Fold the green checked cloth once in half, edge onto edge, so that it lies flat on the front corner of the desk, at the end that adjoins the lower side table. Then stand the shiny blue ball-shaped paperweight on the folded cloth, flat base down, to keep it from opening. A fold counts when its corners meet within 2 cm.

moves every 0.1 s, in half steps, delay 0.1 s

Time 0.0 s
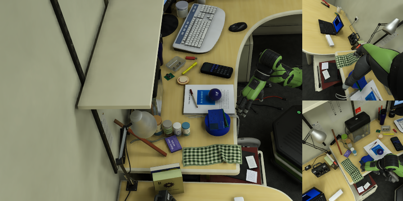C547 R573804510500600500423500436096t515488623i521606624m504606625r487607622e617812563

hold
Rm500498500
Ri498500500m500481499r500489501
Ri496500500m500456485r500458494
Ri495500500m502446462r502437467
Rm502460457r503451448
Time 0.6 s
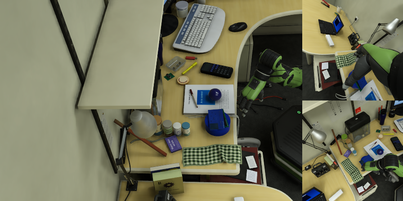C547 R573804510500600500423500437085t515488623i518605624m504571617r487575620e617812563

Ri498500500m502484470r502480458
Rr501497480
Rm500499494r500499493
Rm500500496r500500495
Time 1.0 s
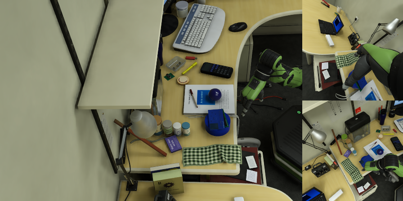C547 R573804510500600500423500437072t515488623i515605624m506544578r490540569e617812563

R500498500m500500497
R500492500e500492500
R500484500e499486498
R500478500e499478498
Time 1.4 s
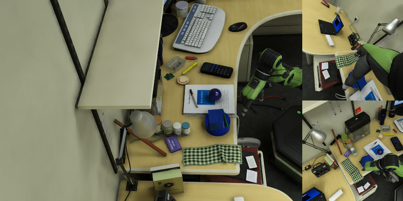C547 R573803510500600500423500436072t515488623i515606624m506544575r490540566e618811563

R500470500e500472500
R500462500e499464498
R500456500e504454502
R499452498e514440510
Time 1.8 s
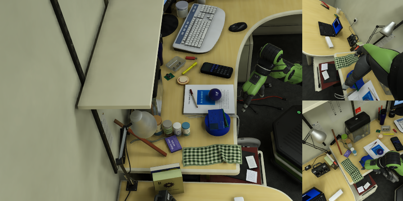C547 R573796510500600500423500436072t515488623i515606624m506544575r490540566e617805563

R500444500e520430516
R502446499e513440509
R501452497e504452502
R498454497e501454502
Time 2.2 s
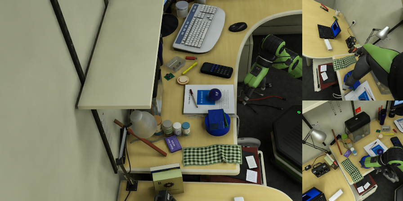C547 R573785510499600500422500437072t515488623i515606624m506544575r490540566e620792565

R499454498e500456500
R500450500e502452503
R499452498e501452502
R500452500e501454502
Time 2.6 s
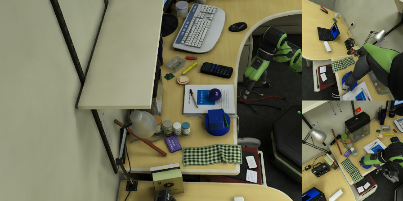C547 R573775510499600500422499437072t515488623i515606624m506544575r490540566e620782565

R500454500e500456500
R499452498e501454502
R499452498e501454502
R500454500e497458499
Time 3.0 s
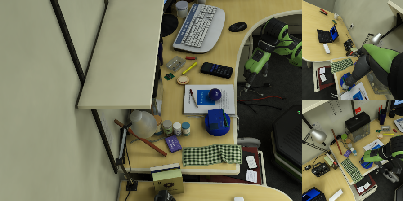C547 R573765510499600500422499437072t515488623i515606624m506544575r490540566e620772565

R499456498e499458498
R499454498e500456500
R500452500e501454502
R500452500e501454502
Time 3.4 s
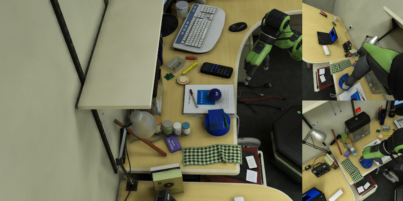C547 R573755510499600500422500437072t515488623i515606624m506544575r490540566e620762565

R499452498e501454502
R499454498e500456500
R500452500e504452502
R500454500e500456500
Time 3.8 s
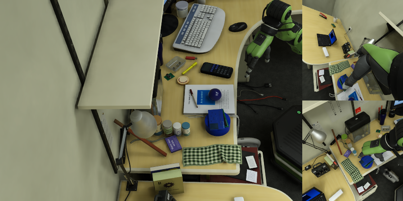C547 R573745510499600500422500437072t515488623i515606624m506544575r490540566e620752565

R500452500e500456500
R499454498e501454502
R499454498e500456500
R502454499e500456500
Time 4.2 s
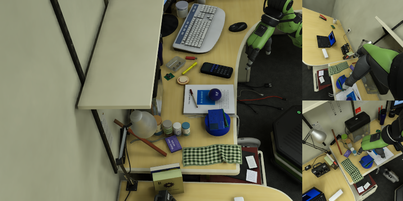C547 R573735510499600500422500437072t515488623i515606624m506544575r490540566e620742565

R500452500e501454502
R500452500e504452502
R500454500e500456500
R499460498e490468492
